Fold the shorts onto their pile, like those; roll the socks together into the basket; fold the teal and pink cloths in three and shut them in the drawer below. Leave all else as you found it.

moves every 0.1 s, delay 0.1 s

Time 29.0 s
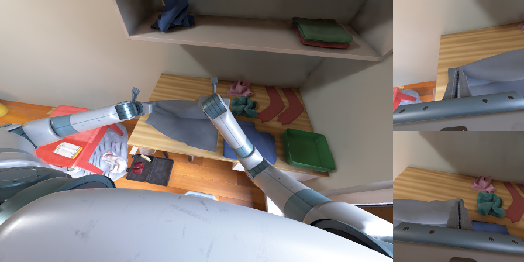C558 R524629382512562577599501484004e567639286 L433652395514562577599500483005e356591294 E510558

hold
hold
hold
hold
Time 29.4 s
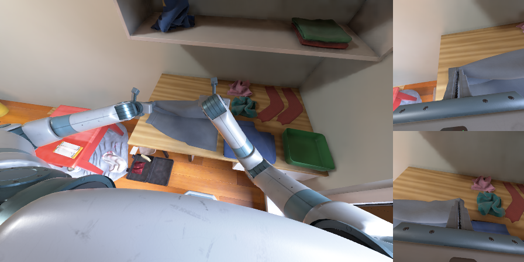C558 R524629382512562578599501484004e567639286 L433652395514562577599500483005e356591295 E510558

hold
hold
hold
R499502487 L500501494501500500500
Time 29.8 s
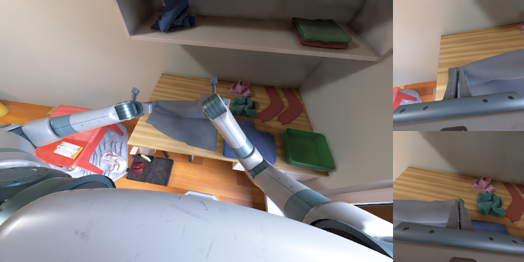C558 R524629382512562578599501484004e567639287 L433652395514562577599500483005e356591295 E510558

R497505474501500500500 L499503489
R495509464 L498505485502500500500
R494510462502501499500 L498505485
R494512464502501499500 L498506486502500500500
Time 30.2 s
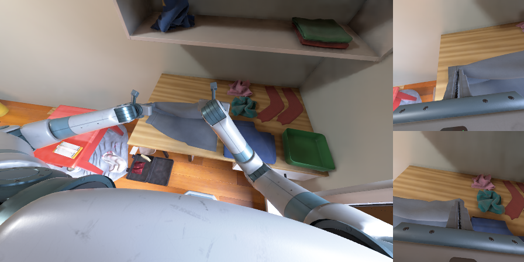C558 R523631374512561578599501484004e567644279 L432653392514561578598500483005e355592292 E510558

R494515466e503513475 L498507487502500500500
R496517468501501500500 L498508488502500500500
R496517469501501500500 L498508488502499500500
R496518469 L499509488
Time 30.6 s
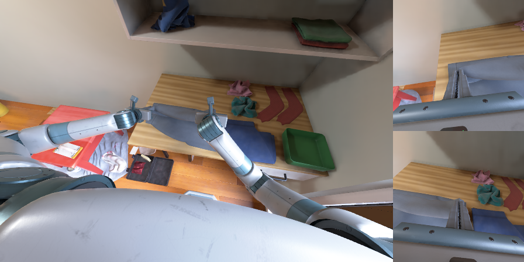C558 R521636364513560579599500483004e568647273 L431656388514560579598500483005e354592290 E510558

R496520470501500500500 L499509489
R496524471 L499510489501500500500
R496526473501500500500e509509471 L499510490
R496529474e510508471 L499511490
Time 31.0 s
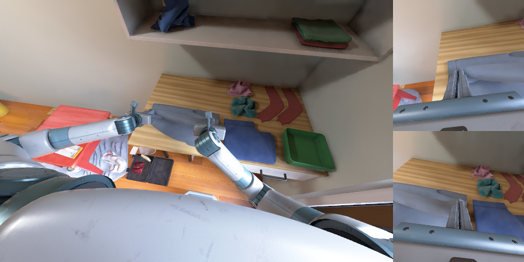C558 R519643354514559580599500483004e569651262 L431659385513559580599500483005e354594287 E510558

R496531475501500500500 L499511491501500500500
R497534475 L499513492
R498533478 L499512493501500500500
R498523484 L500508495
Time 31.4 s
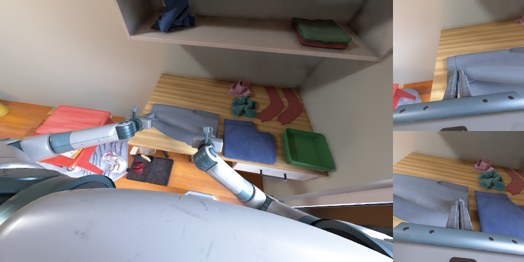C558 R518654345514558580599500483004e573654251 L430664382514558581599500483005e354596285 E510558

R500511492
R500503497500500500500
hold
hold
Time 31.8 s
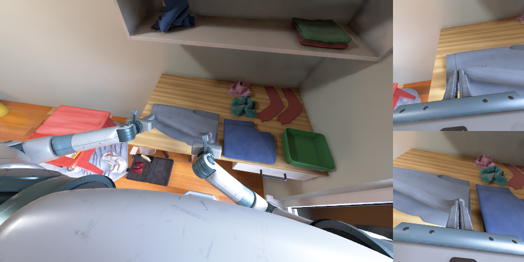C558 R517660342514558581599500483004e574655246 L430666381514557581599500483005e354597284 E510558

hold
hold
L500498499
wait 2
R503488511e500497515 L502491507
R506478523e499495528 L503484515
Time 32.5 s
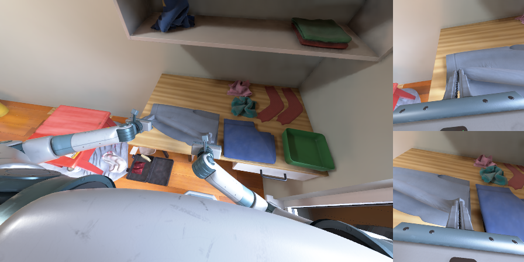C558 R517660342514558581599500483004e574655246 L430666381514557581599500483005e354597284 E510558

R508469533 L504479522
R509469535 L504480524
R508468535 L504479524
R508468535 L504478524
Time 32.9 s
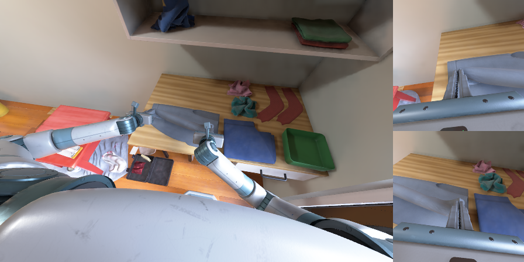C558 R519651353514558580599500483004e573653256 L431660389514558581599500483005e355596288 E510558

R508468535501500499500e497486539 L504478524e505493517
R508469536 L504479525
R508469536 L504479525
R508469537 L505479525
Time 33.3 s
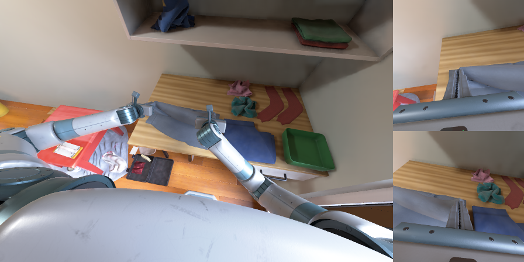C558 R522640366514557581599499483004e571648269 L432653398514557581599500483005e357594294 E510558

R509467540 L505477527
R509465543e498477541 L506476529
R509464547e499473544 L506474532
R510463549 L507474534
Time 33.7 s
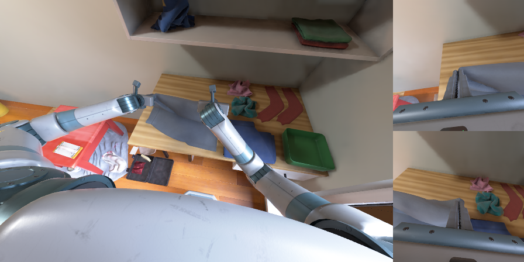C558 R525628382514557581599499483004e569640286 L434645409514558581599500483005e360592301 E510558

R509464548 L507474533
R509466543 L507476530
R507473534 L504481523
R505480523 L504486516
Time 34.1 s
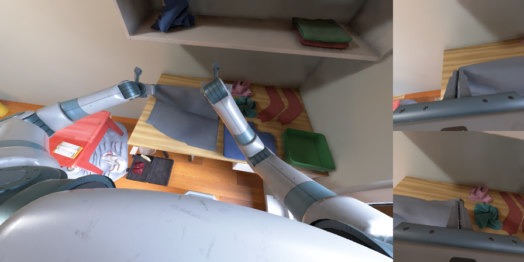C558 R527618397514558580599499483004e568632296 L436637419514558581599500483005e363591306 E510558

R503489511
R502496503
R501501497 L500498497
R500504494 L500499495
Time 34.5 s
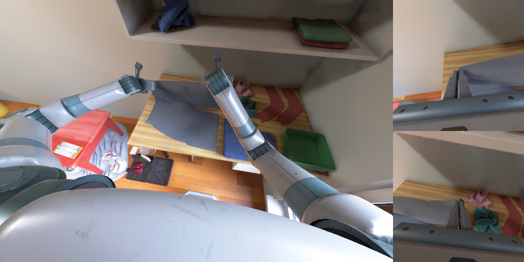C558 R528614401514557581599499483004e567628301 L436635422514558581599500483005e365590309 E510558

R499507490 L499503491
R499512485 L499506489e496500495
R498519479 L498511484e495502492
R497525472 L497515481e494503490
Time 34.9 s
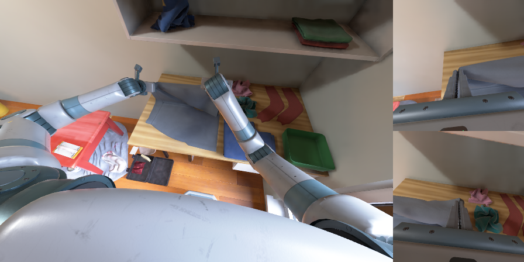C558 R527617398514557581599499483004e567630298 L436637419514557581599500483005e364590308 E510558

R495533466 L497520477
R494537462e507525466 L497522475
R494539460 L496524474
R494539459 L496524473
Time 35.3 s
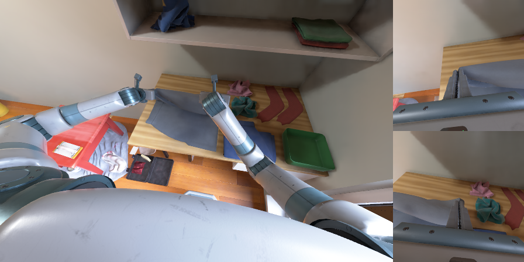C558 R525629387514557581599499483004e569638289 L435644412514557581599500483005e362592304 E510558

R494538460 L496524474
R494537462 L497522475
R495533464 L497521477
R495531466e507514467 L497519479
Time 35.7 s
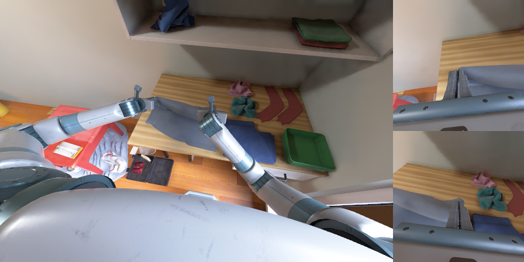C558 R523642374514557581599500483004e571646275 L433653404514557581599500483005e360595298 E510558

R496528468 L497518480
R495528469 L498516480
R496528469 L497516480
R496527469 L497516480
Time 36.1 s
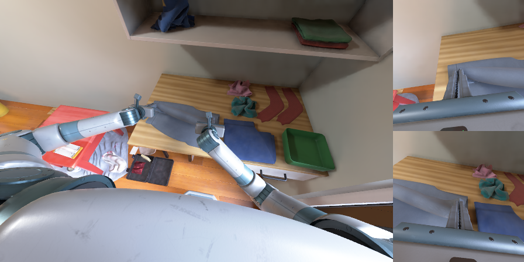C558 R521653363514557581599500483004e573651263 L432659397514557581599500483005e358597293 E510558

R496526469 L497516481
R495525470e506506473 L498515482
R496525470e506505474 L497515482
R497523472 L497514483
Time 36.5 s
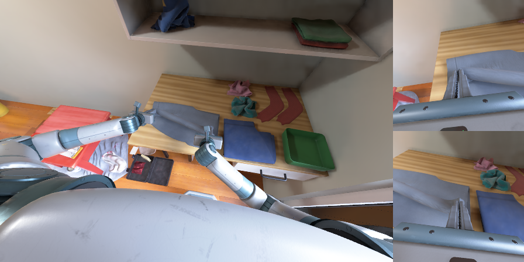C558 R519663351514557581599500483004e575654250 L431666390514557581599500483005e357600288 E510558

R498516480 L498509488
hold
L500500498
R501500499
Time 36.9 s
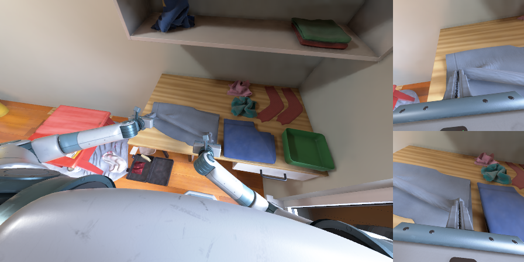C558 R518668347514557581599500483004e575655246 L430669387514557581599500483006e357600287 E510558

hold
hold
hold
R501501495502500500500 L499500495502500500500e499500498
R500504491505500499500 L499502492504500499500e498502494
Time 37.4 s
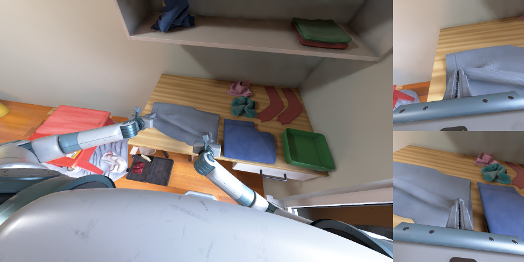C558 R518668347514557581599500483004e575655246 L430669387514557581599500483006e357600286 E510558

R500506488507500499500 L498504489505500499500
R499506487508500499500 L499503489505500499500
R500506487507500499500 L499503489505499499500
R499506487507500499500 L499504489505499499500
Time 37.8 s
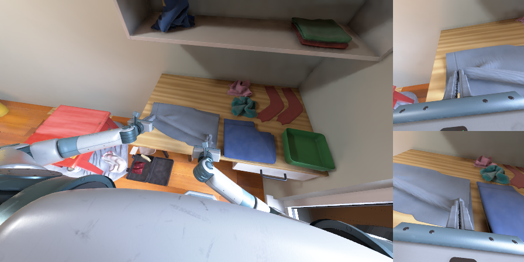C558 R518670343515550586599500483004e577656239 L430670384515552584599500483006e356602283 E510558

R500506487507500499500 L498505489505499499500
R500506486507500499500 L498504490505500500500
R500506486507500499500 L498504490505500500500
R499506486507500499500 L498504489505500500500
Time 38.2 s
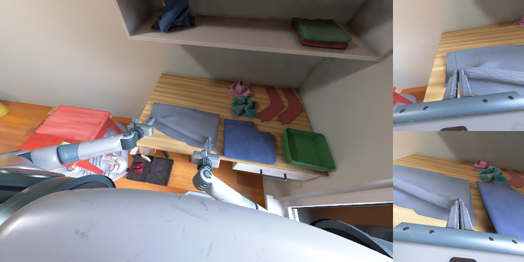C558 R518672339515543589599500483004e578656235 L429672381515548587599500483006e356604279 E510558

R500506487507500499500 L497505489505499499500
R499506487507500499500 L498504490505499499500
R500505490 L499502492
R501503494502500499500
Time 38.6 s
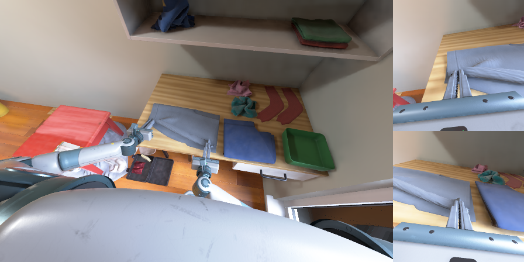C558 R517674335515535592599501483004e580656230 L428674377515543589599500483006e356606275 E510558

hold
L500499500
hold
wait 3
R502501499499500500531 L500499501500500500529
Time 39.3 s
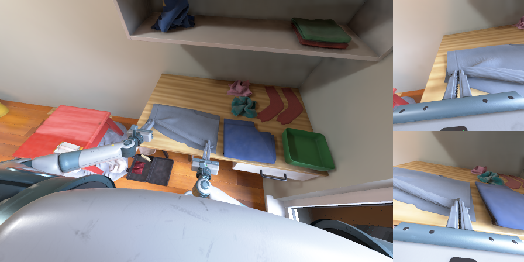C558 R517674335515533593599500484004e580656229 L428674377515542589599500483006e356607274 E510558

L499498502
R502499499 L499497502
R501497500499501500500 L500497501500500501500
R502496500 L500497501
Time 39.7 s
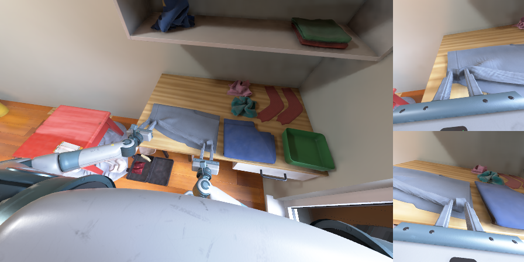C558 R517674335515534593599500484035e580656229 L428674377515542589599500483035e356607274 E510558

R502496499499501500511 L500496500499500501510
R502496496497500501500 L499495497498500500500
R501495492495500501500e502499501 L498494492497500501500
R501493488493500501500 L497493487496500501500
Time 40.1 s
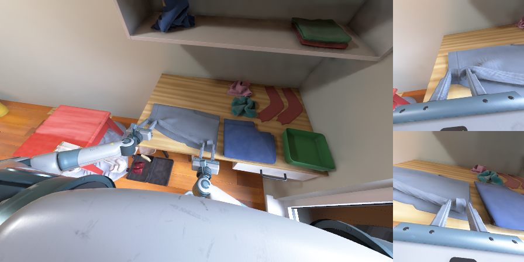C558 R518673335516536592599500483046e580656229 L427673377515543589599500483045e355606275 E510558

R501491486493500501500 L495491484496500501500
R501490487493500502500 L495490483495500501500
R502489488492500502500 L495489484495500501500
R503488492491500502500 L495488488493500501500
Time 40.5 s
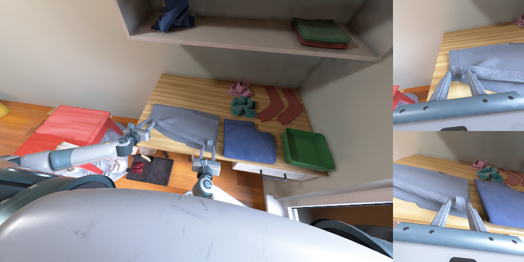C558 R518671331515543589599500483046e580656228 L426671373514547587599500483045e352601274 E510558

R504487495489500502500 L496486491491500501500
R505485498489500502500 L495484493490500502500
R506483499488500502500 L494482493490500502500
R507480500488501502500 L493480494490500502500
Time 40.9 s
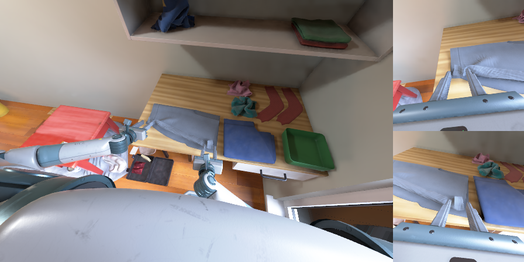C558 R519667329514554583599500483046e578656230 L424667369514556582599500484045e349593276 E510558

R508478502488501502500e486501525 L492478495489501502500
R508476504488500502500 L491476497489500502500
R508476505489500502500 L491476498490500502500
R507482504492500501500 L495482498493500501500
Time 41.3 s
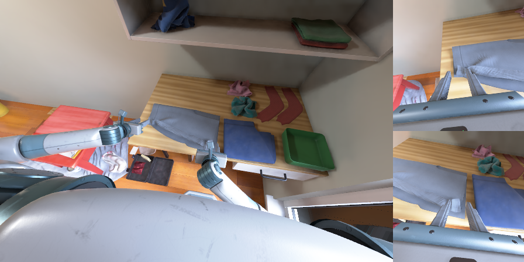C558 R521660330513566574599500483046e574656237 L421660368512566574599500483045e345582279 E510558

hold
hold
hold
hold
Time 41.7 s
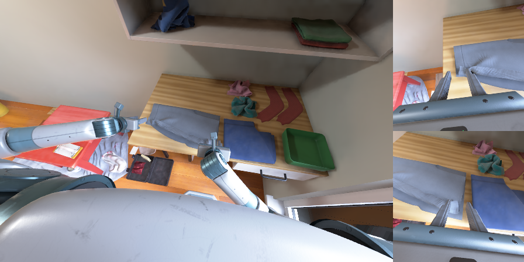C558 R523656331512571569599500483046e571656242 L420655368512571570599500483045e344577279 E510558

hold
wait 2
L501500499
hold
hold
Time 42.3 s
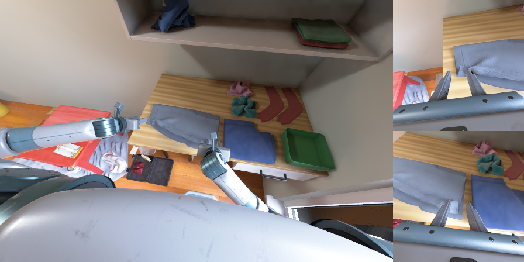C558 R523656331512571569599500483046e571656242 L420655368512571570599500483045e344577279 E510558

hold
R498502503496502502540 L506501502496502502540
R495504507492503503540 L512503504492503503540
R493505511489504504540e466499516 L516504507489504504540
R493505512488504504540e458498512 L517506507488504504535
